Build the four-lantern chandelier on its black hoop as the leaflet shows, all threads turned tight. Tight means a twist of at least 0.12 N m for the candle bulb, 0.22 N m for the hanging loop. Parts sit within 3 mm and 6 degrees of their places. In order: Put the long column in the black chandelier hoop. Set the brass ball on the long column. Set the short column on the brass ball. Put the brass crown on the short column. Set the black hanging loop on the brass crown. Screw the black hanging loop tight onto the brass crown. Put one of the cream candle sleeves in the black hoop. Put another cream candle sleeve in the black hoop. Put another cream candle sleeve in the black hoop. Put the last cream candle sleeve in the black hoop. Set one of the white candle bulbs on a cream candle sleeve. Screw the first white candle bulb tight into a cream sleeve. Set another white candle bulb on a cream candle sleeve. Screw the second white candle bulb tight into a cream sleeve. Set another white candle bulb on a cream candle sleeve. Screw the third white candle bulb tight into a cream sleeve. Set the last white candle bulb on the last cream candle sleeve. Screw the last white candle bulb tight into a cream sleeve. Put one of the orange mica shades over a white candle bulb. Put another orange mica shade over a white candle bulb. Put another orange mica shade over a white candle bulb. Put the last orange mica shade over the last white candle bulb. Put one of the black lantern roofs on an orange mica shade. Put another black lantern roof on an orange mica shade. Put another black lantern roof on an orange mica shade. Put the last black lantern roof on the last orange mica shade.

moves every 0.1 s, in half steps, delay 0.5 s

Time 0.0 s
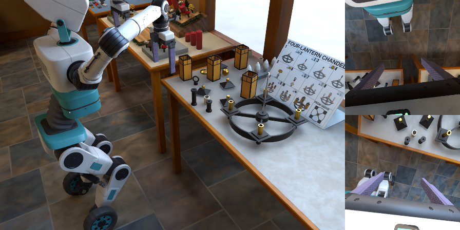C536 R483666568500600500556500417128e445608504 L429655640500600500444500583128e364601676

hold
R500496500 L500494500
R500482500e500482500 L500482500e500482500
R500466500e500464500 L500466500e500464500
R500454500e500456500 L500454500e500456500
R500448500e499456503 L500448500e501456497
R500450500e499456503 L500452500e499458498
R500458500e500458500 L500458500e500460500
R500462500e500460500 L500460500e500460500
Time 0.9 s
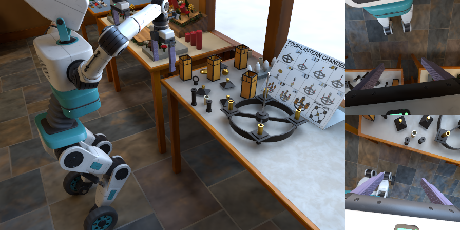C536 R483662568500600500556500417128e445604504 L429651640500600500444500583128e364597676

R500464500e500460500 L500464500e500460500
R500474500e503464497 L500474500e500462504
R500488500
hold
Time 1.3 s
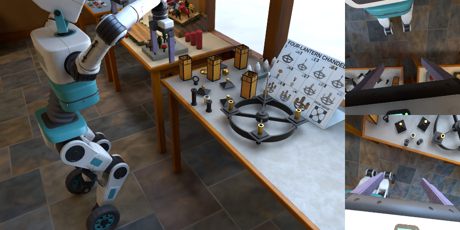C536 R483651568500600500556500417128e445594504 L429641640500600500444500583128e364588676

hold
hold
hold
hold
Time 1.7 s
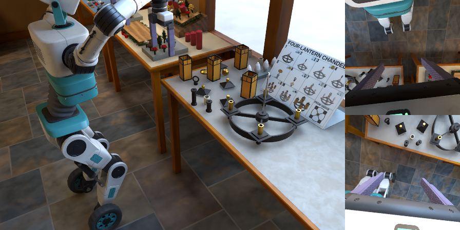C536 R483645568500600500556500417128e445587504 L429635640500600500444500583128e364580677

B501500496
B503500488
B504500480
L502500499 B506500472
R499500498 B508500465
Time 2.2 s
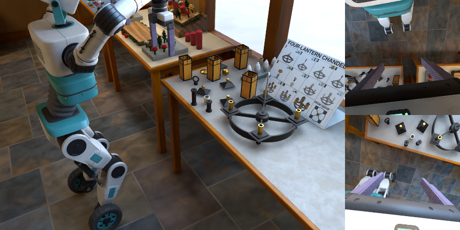C536 R483646568500600500556500417128e445587504 L429635640500600500444500583128e364581676

B509500458
B511499452
R499500498 L499500498 B512499446
L501500497 B513499440
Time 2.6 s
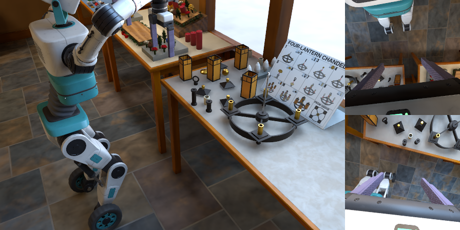C536 R484645563500600500552500415128e442587500 L433635638500600500448500585128e371581677

B514499434
B516499430
B517499426
B517499423
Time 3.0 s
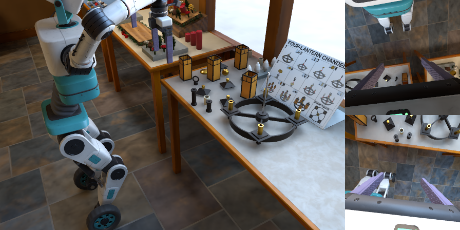C536 R484645548500600500540500408128e434588490 L443635629500600500460500591128e389581676

R499500498 B517499421
B517499419
B518499418
B518498417
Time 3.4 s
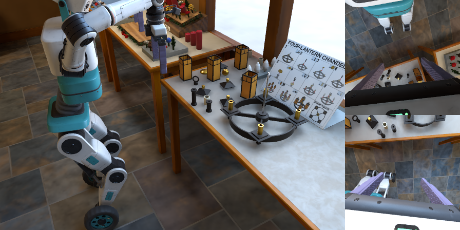C536 R480646526500600500521500402128e419588479 L457635613500600500479500598128e414581670

B518498418
B518499420
B518499422
B517499424
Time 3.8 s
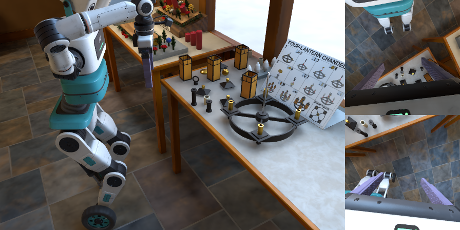C536 R470646501500600500496500400128e399588471 L469635592500600500504500600128e441581657

B516499427
B515499432
B514499437
B512499442
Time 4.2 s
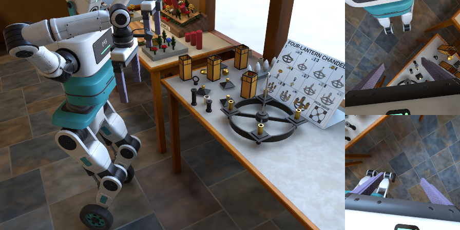C536 R454646479500600500472500404128e377588467 L475635567500600500528500596128e464581637

B511499448
B510500454
R503500501 B509500461
B507500468
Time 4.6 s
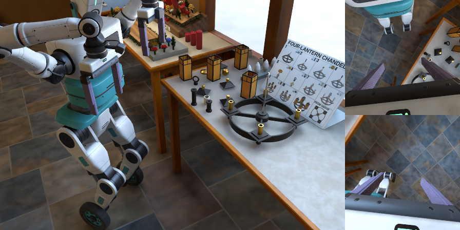C536 R435646464500600500452500412128e359588469 L475635545500600500548500588128e479581617

L501500502 B505500476
B503500484
R501498502 B502500492
B503500500
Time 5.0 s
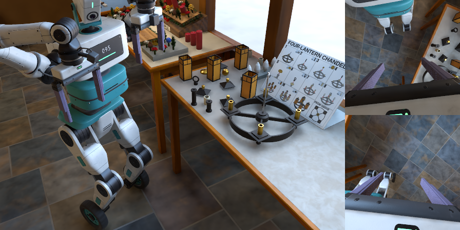C536 R421646456500600500439500421128e347588472 L473635530500600500561500579128e487581601

B510500511
B521500524
R505502498 L506502499 B532501536
B541502547
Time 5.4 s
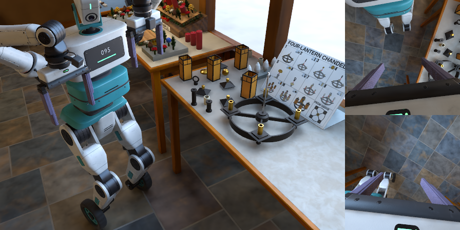C536 R414646453500600500434500425128e343587474 L471635524500600500566500575128e490581595

B549503557
R503500501 B555503564
R504502500 B560503570
B564504574
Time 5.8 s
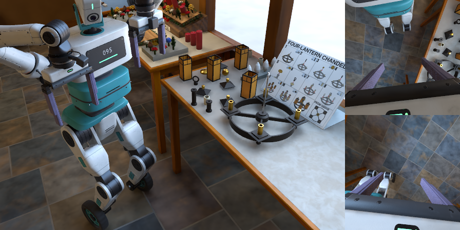C536 R425645450500600500437500422128e356587465 L478635524500600500562500578128e495581596

L501500502 B565505576
B565505575
B562504572
B558504568
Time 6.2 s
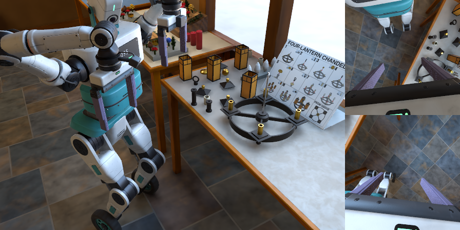C536 R466645444500600500452500412128e398587446 L504635526500600500547500588128e509581601

B552503561
B545503553
B536502543
R496498500 L497498499 B526501531
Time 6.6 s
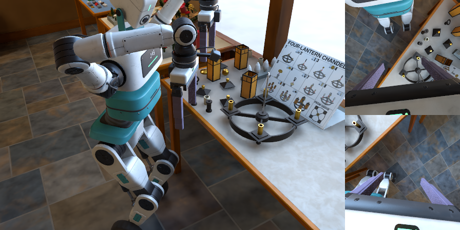C536 R518646448500600500474500404128e451587434 L537635536500600500526500597128e524581610

B516500519
R495498498
R497500497 L497500497
hold
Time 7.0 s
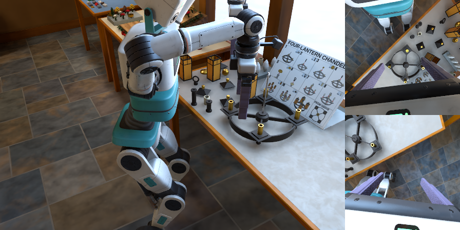C536 R558646459499600500491500400128e491587433 L560635549500600500508500600128e533581619

hold
hold
R500500489500504500500 L491516509500502504460
R496500471500510500500 L475536518501506508460
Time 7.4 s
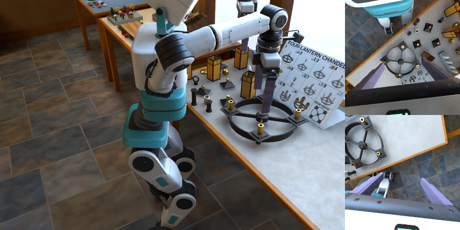C536 R567646463500600500496500400128e498587433 L566635553500600500504500600128e535581620

R492500444500518500500 L460562529502512514460
R488500420500524500500 L448582539503516521460e517530547
R479500402500530500500 L438594548502520523460e516534550
R470498391498534501500 L433598550503522525500e520540548
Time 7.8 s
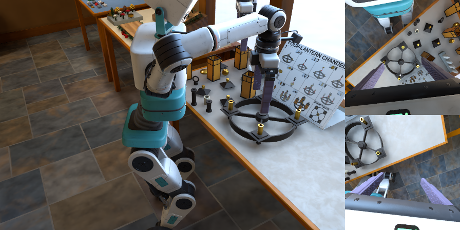C536 R567646462500600500496500400128e498588433 L565636553500600500504500600128e535581621

R461498390498536501500 L432600553505520526500e524544539
R453500392498536501500 L434602554507518525500e525546530
R446502395498534501500e452534478 L434600552506518524500e527548525
R439500400498534501500e446508496 L432600553509516524500e528550518
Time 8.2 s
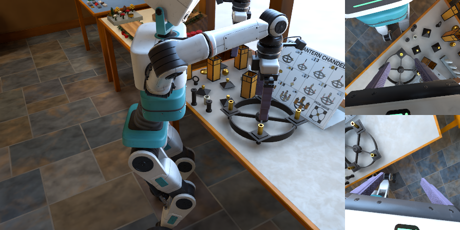C536 R565646448500600501481501402128e492593427 L556651560488599502514500599065e538587631

R432498403498534501500e442496507 L434600554509514524500e531550510
R426498409496534502500e442490513 L436598553509514524500e531552506
R419498414497532503500e444496512 L441590549510512522500e530552499
R418498421499530503500e448494515 L449578543508510518500e528548494
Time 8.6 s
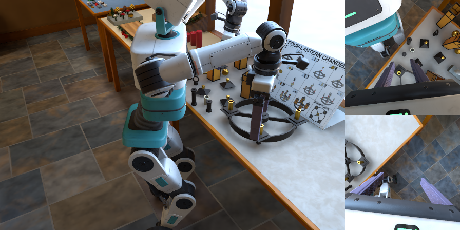C536 R556646425500600501455501411128e482601420 L541673572470595509529500596054e544597638

R429498436498526501500e456486520 L463556530506508513500
R444498453496520502500e468488517 L478534519503506507500
R463498473496514502500 L491516509
R480498485 L499504503
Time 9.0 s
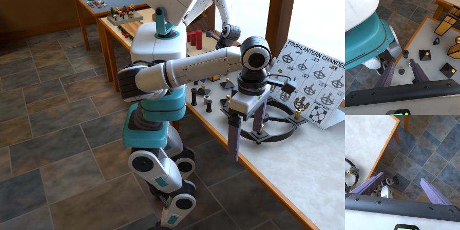C536 R541646404501600501434501425128e469601422 L527695583454587519539500592054e551609639

R490498493
R497500497501502502500
hold
R500500500500500500500
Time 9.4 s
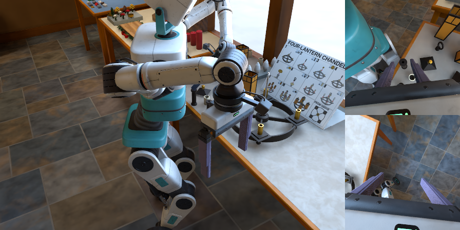C536 R527646392500600500422501437128e462600424 L519706589448582525544500590054e554615639

hold
hold
hold
hold
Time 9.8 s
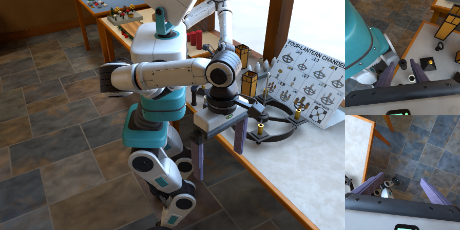C536 R525646391500600500421500439128e462600424 L519706590448582525544500590054e553615639

L493518503
L487534506
L487538506
L489532505500500500460
L493520503500500500460
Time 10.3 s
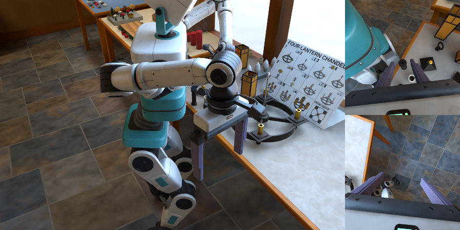C536 R525645391500600500421500439128e462600425 L520706589448582525544500590054e553615639

L498508501500500500460
L500502500500500500460
L500500500500500500469
hold
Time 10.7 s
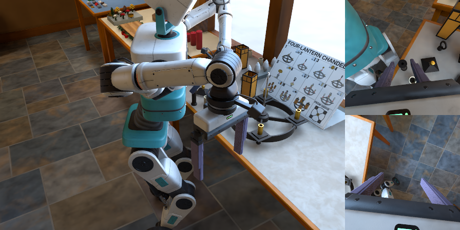C536 R525645391500600500421500439128e462600425 L517712591448582525544500590054e555619638

hold
hold
hold
hold
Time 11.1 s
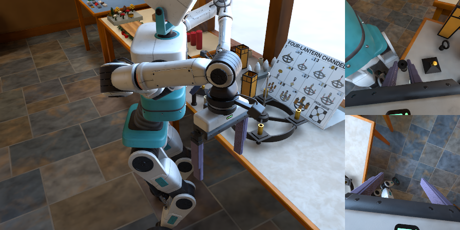C536 R525645391500600500421500439128e462600425 L517714591448582525544500590031e556620638

L501480497500492500500
L507456492500480500500e477472528
L522434477500460500500e464464543
L540420462500440500500e455466551
L555414451500432500500
L565414444500430500500
L570414442501430502500e468472521
L572414441501430502500e471468513
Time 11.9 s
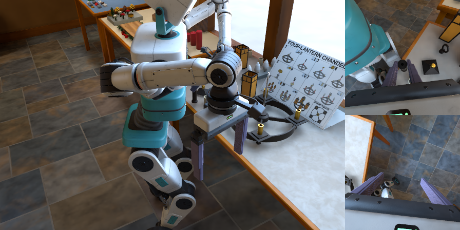C536 R525645391500600500421500439128e462600425 L519706588445582516529500596031e551615643

L576416441500432500500e472470511
L577418443499432498500e472470506
L579418442499430498500e472466502
L580416444500430500500e473462495
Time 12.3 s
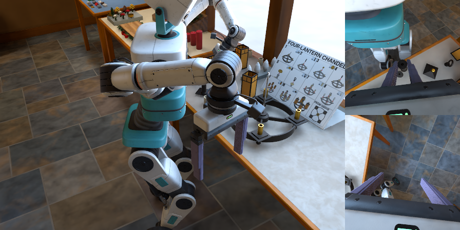C536 R525645391500600500421500439128e461600425 L532687577444582487476500597031e542609652

L581418446498430501500e475458487
L582418448500430500500e474454481
L577422452500434500500e473450475
L571428457499440498500
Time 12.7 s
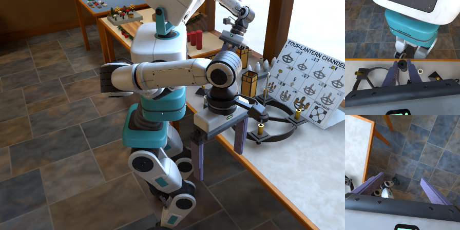C536 R525645391500600500421500439128e462600425 L549668564459582461431500572031e536601653

L554448469499456498500e486472478
L533468481499472498500e498492490
L516484493497486499500
L504494498
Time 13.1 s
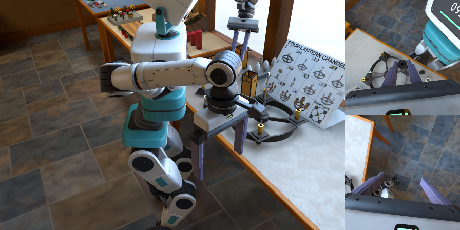C536 R525645391500600500421500439128e461600425 L567651553483582445404499528031e531591648

L500500500500500500500
hold
L502500499
L513500499
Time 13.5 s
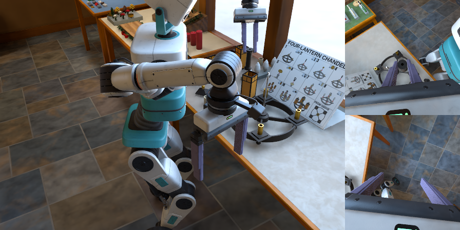C536 R525645391500600500421500439128e462600425 L575642548498582443400500504031e529587645

L528500494
L549500487
L566500481
L570502479
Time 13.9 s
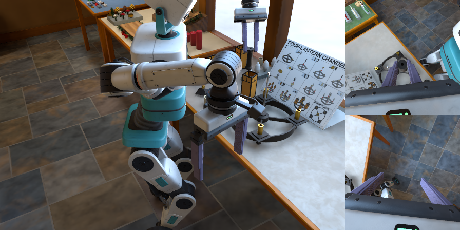C536 R525645391500600500421500439128e462600425 L575642548498582443400500504031e530587645

L566502481
L545506488e523508468
L524512494
L510510498
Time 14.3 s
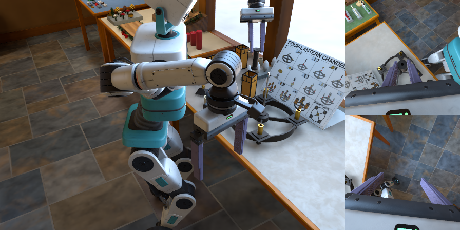C536 R525645391500600500421500439128e461600425 L585643545497582443400500504031e536589639

L503508501
L500510500
L500510500
L500506500
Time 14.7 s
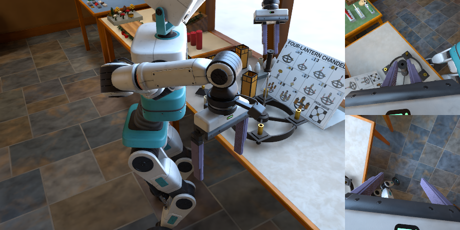C536 R525646391500600500421500439128e462600425 L595644542497582443400500505031e542592632

hold
hold
hold
hold
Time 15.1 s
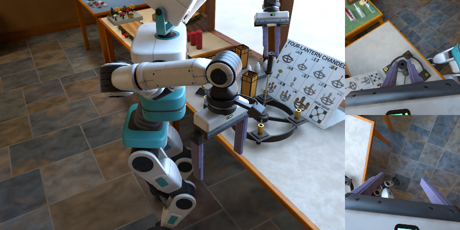C536 R525645391500600500421500439128e462600425 L596647542498582443400500504031e543593632

hold
L497500499
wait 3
L500522500
L500546500
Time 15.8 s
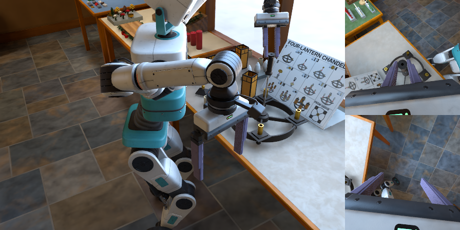C536 R525645391500600500421500439128e462600425 L596647542498582443400500504031e543593632

L501570502
L501584502e517524508
L500594500e518526505
L497592499
L498592501
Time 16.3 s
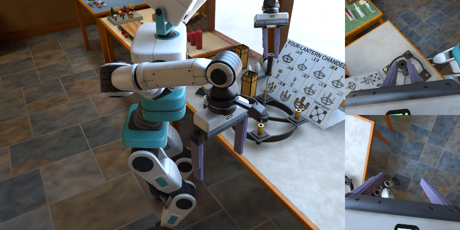C536 R525645391500600500421500439128e462600425 L596650542498582443400500504031e544594633

L498592501
L500592500
L500586500e523534492
L498570501
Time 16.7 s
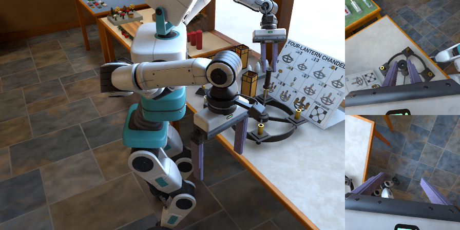C536 R525645391500600500421500439128e462600425 L596669542498582443400500504031e548600635

L498548501500500500522
L498526501
L500510500
L500502500
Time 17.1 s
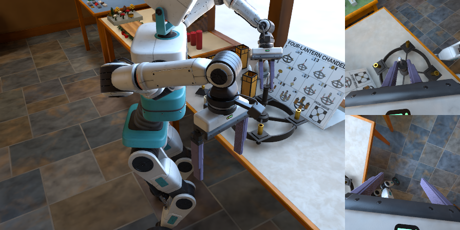C536 R525645391500600500421500439128e462600425 L596690542498582443400500504031e553609634

hold
hold
L500500500
hold
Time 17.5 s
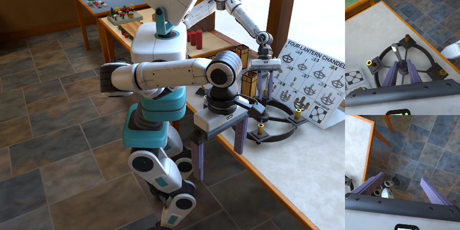C536 R525645391500600500421500439128e461600425 L596699542498582442400500504031e554612634

hold
L499486507502502499500
L498472519503504501500
L493468543504508500500
L489472569508512499500e477498546
L487470598513516499500e468500561
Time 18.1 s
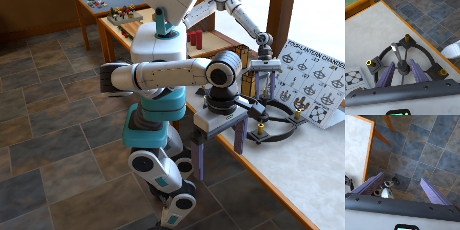C536 R525645391500600500421500439128e461600425 L596699542497582443400500504053e555612634

L485470621513518499511e461510573
L483474633513518499500e454512573
L482480635513520499500e453518570
L483486637513520499500e456526564
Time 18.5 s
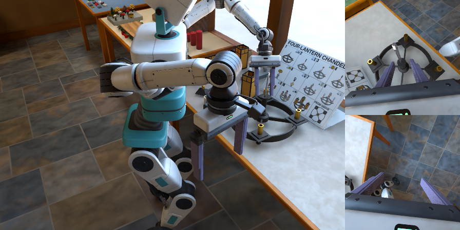C536 R525646391500600500421500439128e462600425 L594694549495584445400500509053e551610640

L489492639514520498500e457524555
L491500640514520498500e458516543
L490508638512520497500e462528542
L488522637512522497500
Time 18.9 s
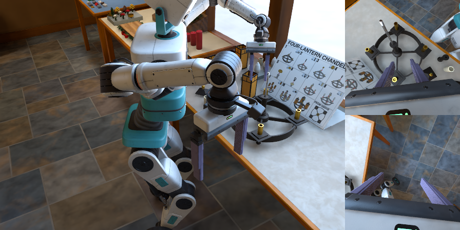C536 R525645391500600500421500439128e462600425 L591688575490588454402501522053e541613656

L487534636512522497500
L482546629512520497500
L473560624512520497500
L465570617511520495500
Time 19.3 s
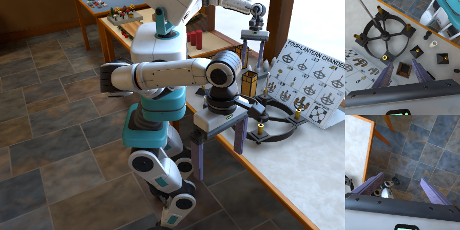C536 R525646391500600500421500439128e462600425 L589686605487592463407501536064e531618668

L460574610511518495500
L455576599509516496500
L455576589509514496500
L460566571506512495500
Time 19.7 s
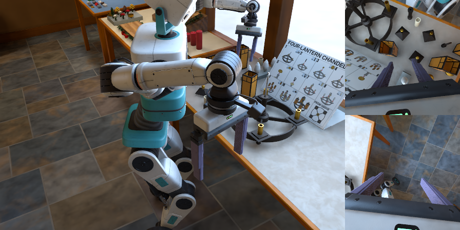C536 R525645391500600500421500439128e462600425 L585694634485595472413501550064e522626675

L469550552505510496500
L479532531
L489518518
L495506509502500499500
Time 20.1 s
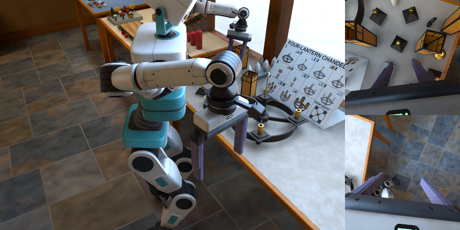C536 R525645391500600500421500439128e462600425 L576711657485597480421500561064e511634681

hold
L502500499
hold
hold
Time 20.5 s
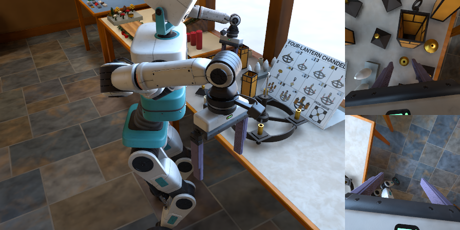C536 R525645391500600500421500439128e462600425 L570720667486598484424500565064e506638683

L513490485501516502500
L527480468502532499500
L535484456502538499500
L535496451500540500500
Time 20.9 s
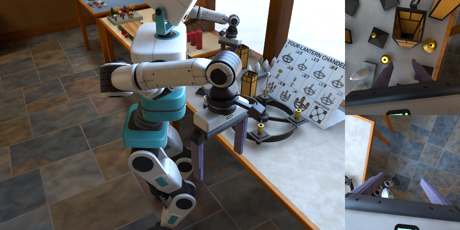C536 R525645391500600500421500439128e462600425 L570721667487598484424500565064e505638683

L529510454498536501500
L521520460498526501500
L511516475500514500500
hold
